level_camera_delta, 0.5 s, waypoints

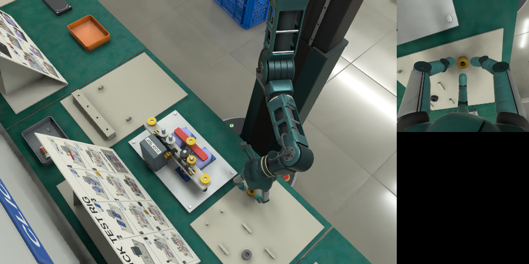R 198 1015 396, 0 100 0, 100 0 -8, 37, tips 0 -27 152, 23 13 152, -23 13 152. Base. Camera 1051, 3 86 50, 100 -3 0

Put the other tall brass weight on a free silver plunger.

R500519500500500500501t500500500i499500500m500500500 B500500500
